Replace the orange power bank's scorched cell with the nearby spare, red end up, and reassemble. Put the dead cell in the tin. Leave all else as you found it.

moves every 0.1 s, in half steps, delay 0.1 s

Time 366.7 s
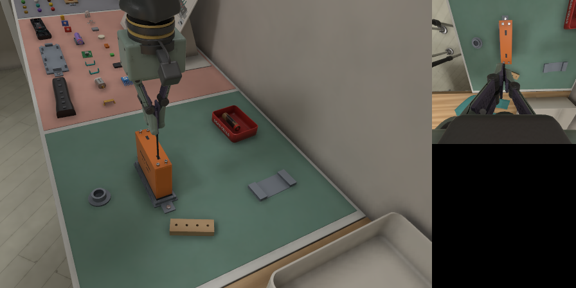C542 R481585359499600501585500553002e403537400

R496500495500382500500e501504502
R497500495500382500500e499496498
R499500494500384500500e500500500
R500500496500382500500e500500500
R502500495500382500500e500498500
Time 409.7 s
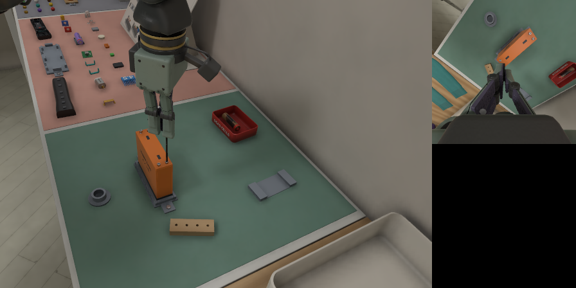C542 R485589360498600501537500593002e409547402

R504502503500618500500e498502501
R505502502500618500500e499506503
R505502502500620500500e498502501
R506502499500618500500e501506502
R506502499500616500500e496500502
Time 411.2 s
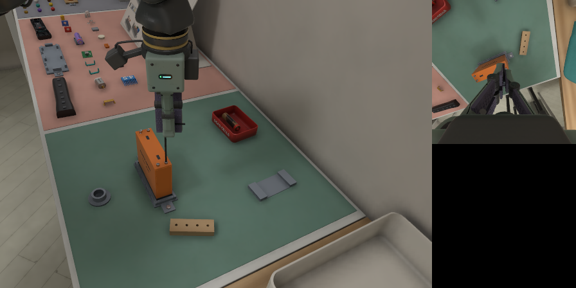C542 R487589359502600500507499400002e409548403

R501502502502478499500
R501500502499460498500
R501494502499468498500
R501488502500480500500
R501486502501452502500
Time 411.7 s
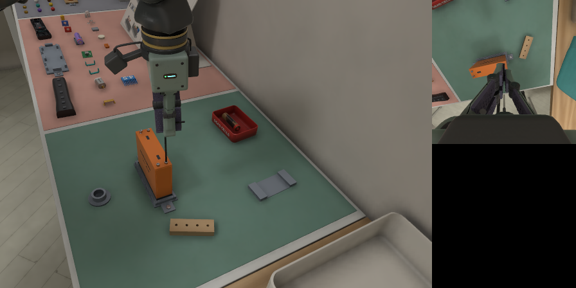C542 R487589360503600500526500403002e408546402

R500488504499414503500e491456486
R495488509498394501500
R492488511498392501500e485480496
R486494513500392500500e485492501
R483498519500390500500e479498503
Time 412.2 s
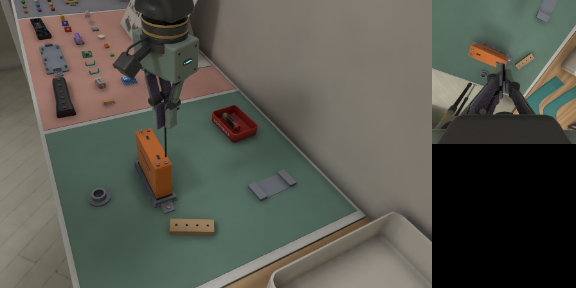C542 R486586361501600501584500446002e406538400

R477500522500390500500e473498504
R476498525500388500500e468492502
R475498526500392500500e470498506
R473500526500390500500e467498505
R473500526498390501500e468506507
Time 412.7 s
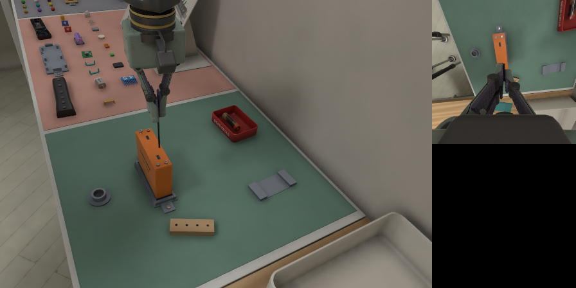C542 R480585367500600501590500544002e398537401

R473498526498390501500e465494501
R474498528501390502500e466500503
R475500526501390502500e467496500
R480500523500390500500e473506504
R482498522500388500500e473496500
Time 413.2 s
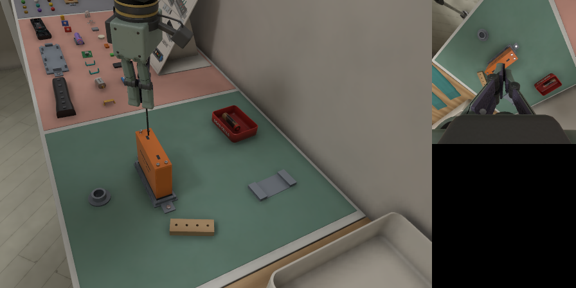C542 R473585374499600500510500599002e389537402

R485500516500392500500e481504502
R488500512501390502500e481494498
R494500510501390502500e491500500
R498500505500390500500e496500500
R503500501500390500500e499504503
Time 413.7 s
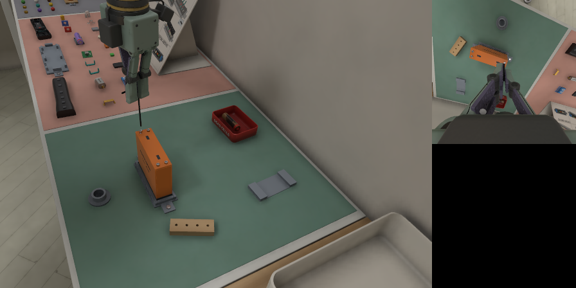C542 R470585379499600499420500560002e384537402

R504500500500390500500e504506503
R506500499500390500500e504502500
R506500499500400500500e506508504
R504500500500436500500e507514505
R503500501500476500500
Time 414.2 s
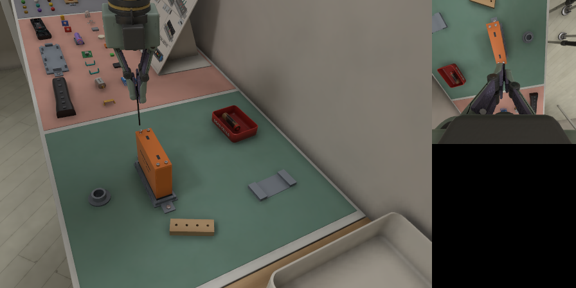C542 R471585379500600499406500465002e384538402

hold
hold
R498500501
hold
hold
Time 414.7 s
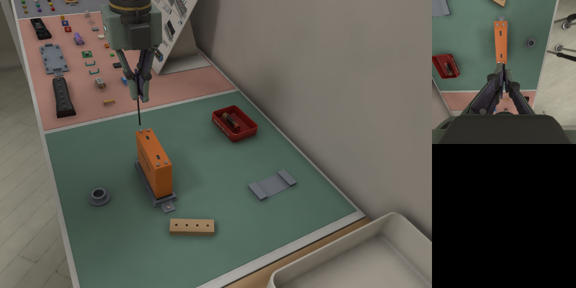C542 R471585379500600499411500455002e385539403

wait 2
R502506499
R501512497502500499500
R501514497
R499514498
R500512500
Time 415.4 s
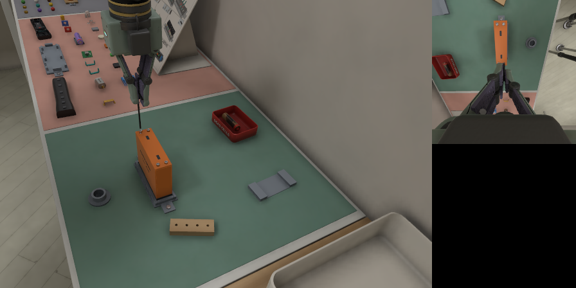C542 R471587378501600500411501455002e385540403

R500510500
hold
hold
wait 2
R498502501500512500500
R498502501500528500500
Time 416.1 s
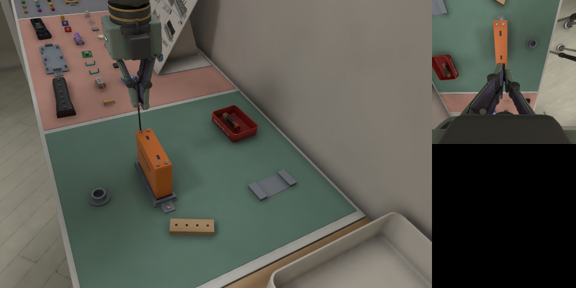C542 R471589378501600500410501455002e384540403

R496502500500564500500
R496502500500598500500
R494502501500614500500
R495502503500618500500e501520506
R495502503500618500500e495494498
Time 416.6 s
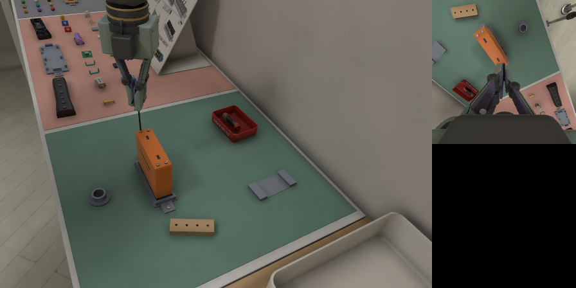C542 R470589378501600499402501520002e385547406

R495502504500616500500e496498500
R496502506500616500500e496498500
R498502505500618500500e498502501
R499502507500620500500e496492497
R501502506500616500500
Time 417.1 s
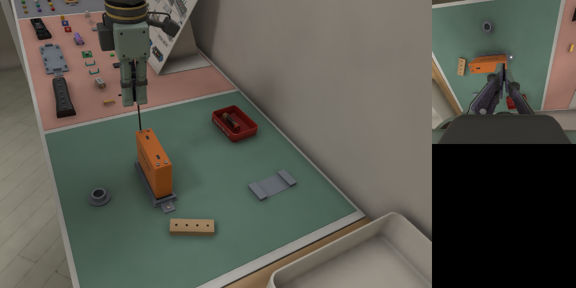C542 R469589380499600499473501596002e384547406

R503502505500616500500e500500500
R505502506500616500500e503502501
R505502506500616500500e502496499
R506502504500618500500e505504502
R507502501500616500500e504496498
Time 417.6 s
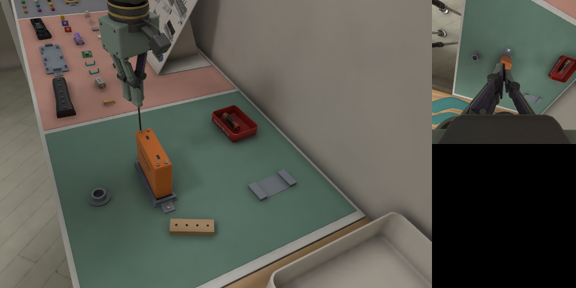C542 R469589381499600500573501568002e385547406

R509502500500620500500e507504501
R508502498500616500500e504496498
R508502498500616500500e505506502
R507502497500618500500e504500500
R506502495498616501500e505504502
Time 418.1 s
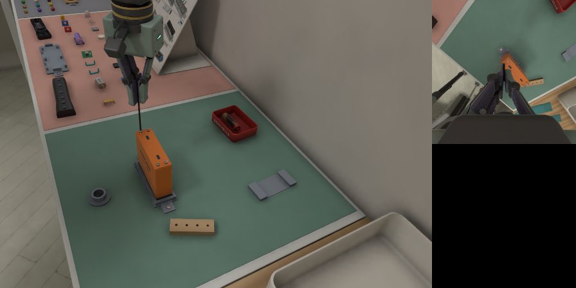C542 R471589382500600501594501467002e387547406

R504502494498618501500e504508503
R503502492499618498500e503506501
R501502493500618500500
R498502492500610500500
R500502496498570501500
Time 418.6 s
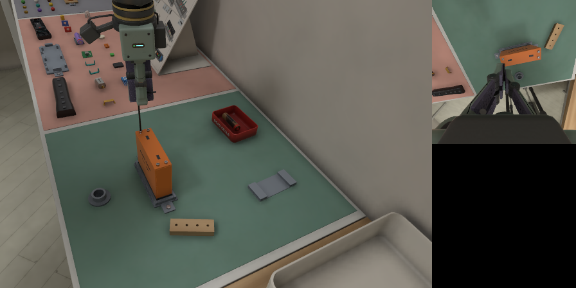C542 R472589380501600501515501401002e388549406

hold
R500502500500504500500
hold
hold
R500494500500484500500e496486497
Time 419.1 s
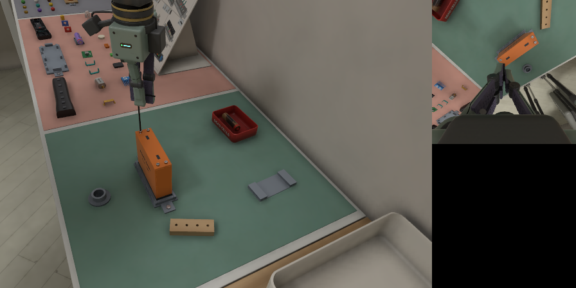C542 R472589380501600501483501401002e389552407

R501488502500466500500
R499486503499432498500
R498488505497402499500
R497488508497386499500e481450483
R496490506500384500500
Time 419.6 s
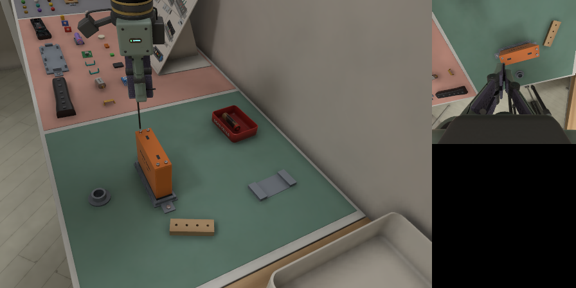C542 R472586380501600500531500405002e387546406

R495492504500384500500
R495496504500382500500e491478491
R495500503500380500500e494490496
R496502500500384500500e498500501
R495500498500386500500e498502501
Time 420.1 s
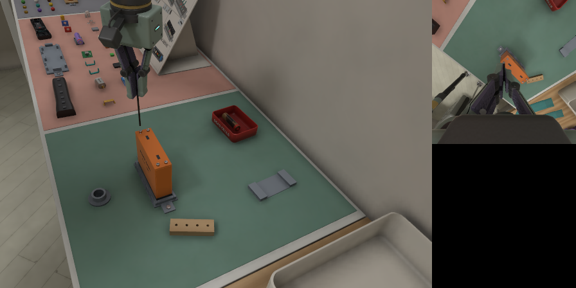C542 R471585382500600501599500483002e384537402

R495500498500382500500e496500500
R495500498500382500500e498502501
R494500496500382500500e497496499
R496500495500384500500e498502501
R497500495500382500500e500500500
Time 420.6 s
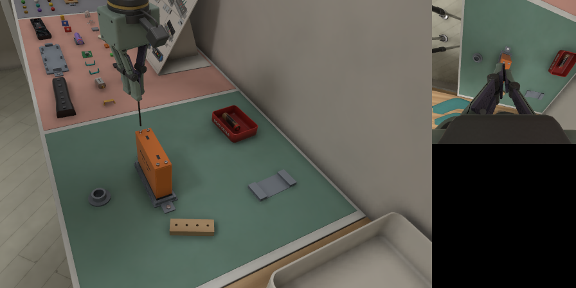C542 R469585381499600501562500578002e383537402

R499500494500384500500e500500500
R499500494500382500500e500500500
R502500495500384500500e501496497
R504500494500384500500e503502501
R504500494500384500500e504508505
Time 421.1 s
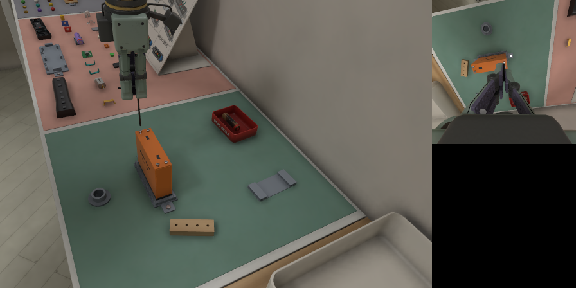C542 R469585379499600500459500591002e383537402

R505500496500382500500e503502501
R505500497500382500500e503502501
R506500499500382500500e502496499
R507500501500384500500e503502501
R505500502500390500500e500492496
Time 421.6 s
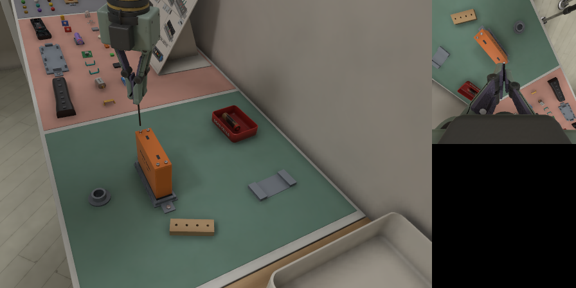C542 R470585378500600499400500507002e384537402

R503500501500430500500
hold
hold
hold
hold
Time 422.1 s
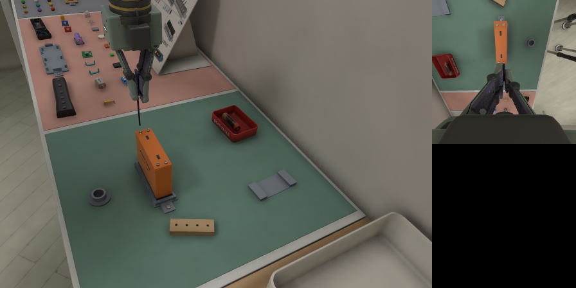C542 R471585379500600499410500455002e384535401

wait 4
R500504500499500498500
R500510500
R500514500
R500514500
R500512500
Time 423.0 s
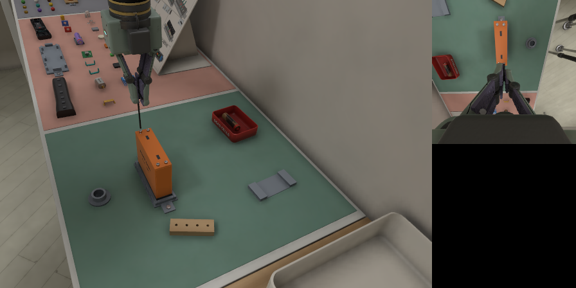C542 R471587379501600499410500455002e383536402

R500510500
R500506500
hold
hold
R500502500500512500500
R498502501500528500500
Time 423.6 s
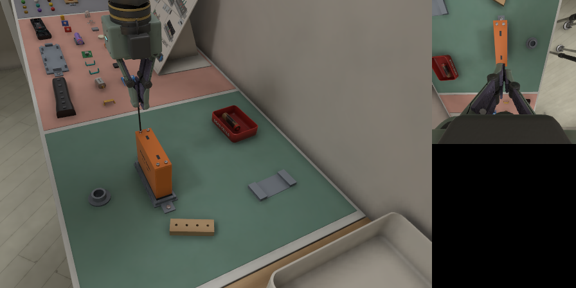C542 R471589379501600499410500456002e383537402

R497502499500564500500
R496502500500598500500
R496502500500614500500e514554520
R495502503500618500500e510544515
R495502503500618500500e500514504
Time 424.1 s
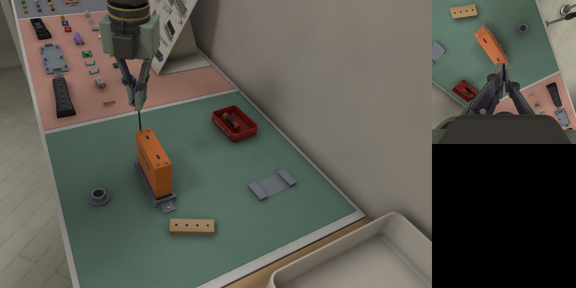C542 R470589379500600499402500520002e385545405

R495502504500618500500e499508503
R497502504500616500500e498500501
R498502505500616500500e496490497
R500502504500616500500e497496499
R501502506500618500500e499498498
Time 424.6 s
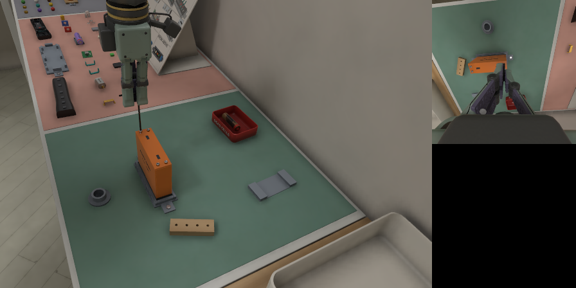C542 R469589380498600500472500596002e385547406

R503502505498620501500e503504501
R504502505498618501500e500500500
R504502505500614500500e498500501
R506502504499618498500e500500500
R507502501500618500500e503502501
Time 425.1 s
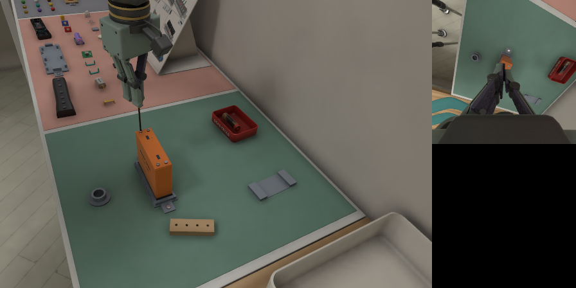C542 R469589381498600501572500570002e386546405

R507502501500616500500e505508502
R506502499500616500500e501504502
R505502497497618499500e501504502
R505502497500616500500e500498500
R505502496500616500500e504510503
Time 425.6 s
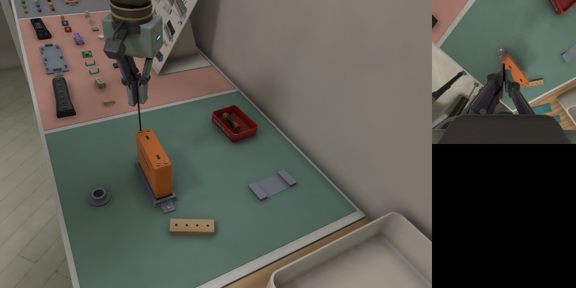C542 R471589381500600502595500468002e386547406

R504502494500616500500e500502500
R504502494500616500500e503506501
R502502495500616500500
R500502496498612501500
R498502496498570501500
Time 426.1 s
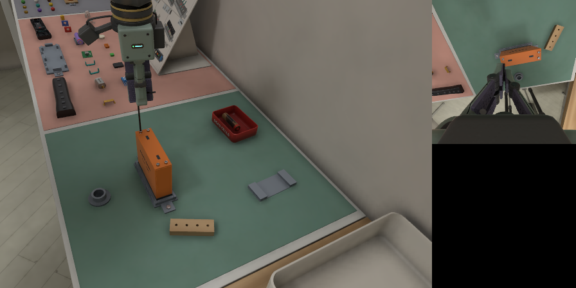C542 R472589380502600501516501401002e387550406

R499502498
hold
R500502500500500500500
hold
R500500500500496500500
R500494500500486500500
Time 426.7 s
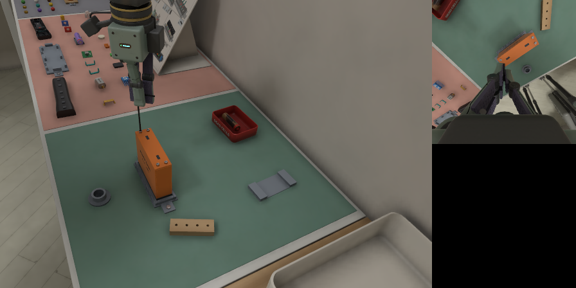C542 R472589380502600500485501401002e388553407

R501488502500468500500
R500486504498432501500
R499488507498402501500e488456488
R499488507498388501500e483448484
R497488504500384500500
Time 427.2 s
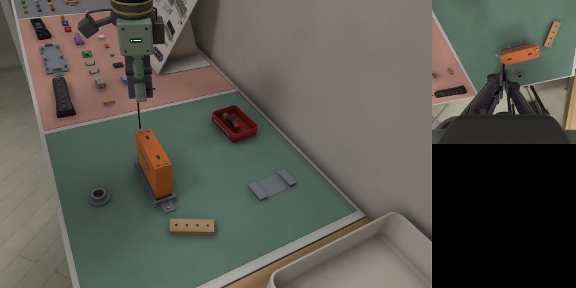C542 R472587381501600500532500405002e387547406

R495494504500384500500
R495498503500382500500e486470489
R495500503500384500500e491486495
R494500501500384500500e496502502
R494500501500384500500e494494496
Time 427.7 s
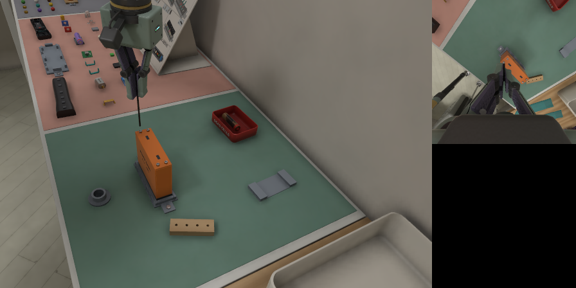C542 R471585381500600501599500484002e384537402

R495500498500384500500e495498498
R494500496500380500500e496496497
R496500495500382500500e498502501
R496500495500384500500e498500501
R497500495500384500500e500498500
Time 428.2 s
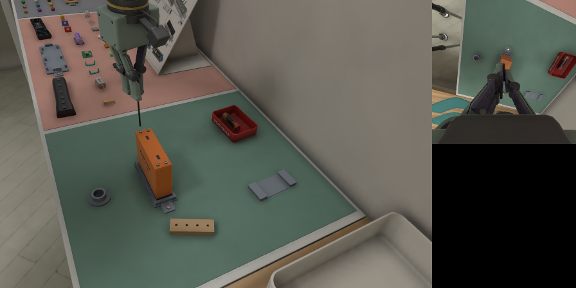C542 R469585381499600501560500580002e383537402

R499500494500384500500e501502502
R501500493500384500500e503504501
R502500495500382500500e503504501
R503500496500384500500e504506503
R505500496500386500500e502496499
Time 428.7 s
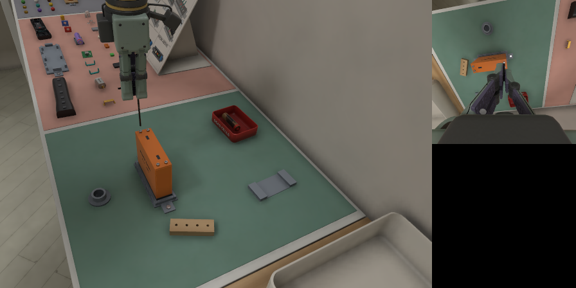C542 R469585379499600499457500590002e383537402

R505500496500384500500e503500501
R505500496500382500500e504506503
R505500497500384500500e503502501
R507500501500382500500e505504502
R507500501500388500500e502498499
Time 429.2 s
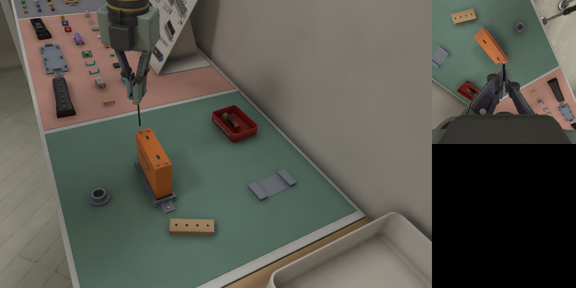C542 R470585378500600499400500506002e384538402

R504500500500428500500
R501500502500476500500
hold
hold
hold
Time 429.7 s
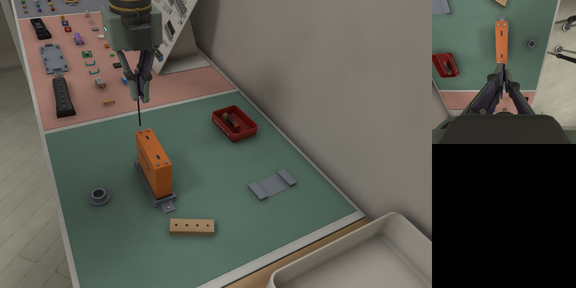C542 R471585379501600499411500454002e384537402

hold
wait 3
R502504499
R502510499499500503500
R500514500
R500514500
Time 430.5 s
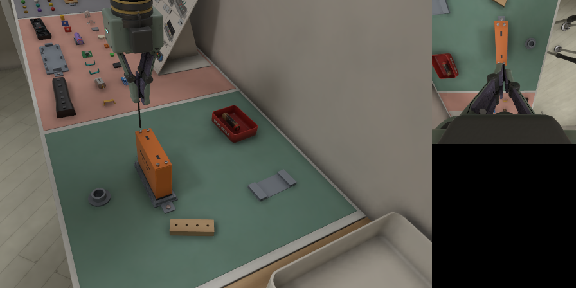C542 R471587379499600499411499454002e385537402

R500512500
R500510500
R500506500
hold
hold
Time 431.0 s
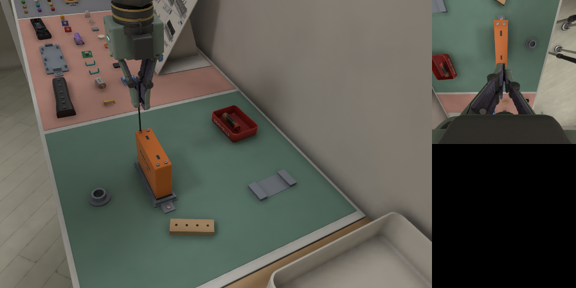C542 R471589379499600499411499454002e385538402

R500502500500512500500
R499502498500528500500
R496502497500564500500
R495502498500598500500
R493502499500614500500e509550518
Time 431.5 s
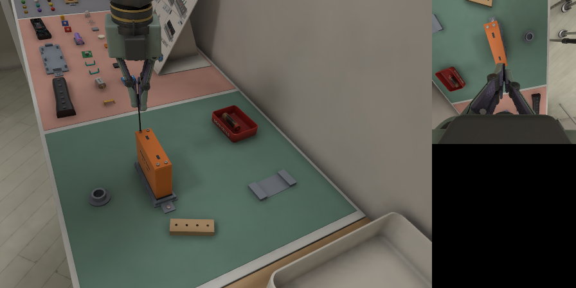C542 R471589378499600499401499486002e385540403

R494502501498618501500e505532511
R495502503498620501500e500514504
R495502503500618500500e496500500
R495502504500616500500e495506503
R495502504500620500500e492492497
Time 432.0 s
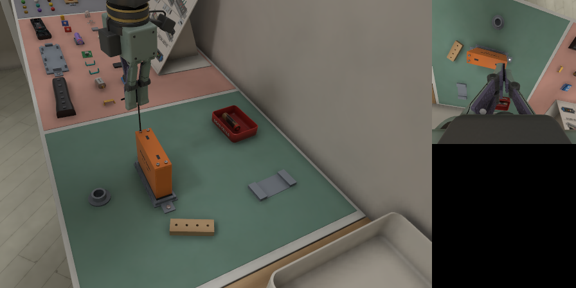C542 R469589379498600501442499581002e386547406

R498502505500616500500
R500502504500618500500e493498499
R501502506500618500500e496504502
R503502505500620500500e494500501
R505502506500618500500e499508503
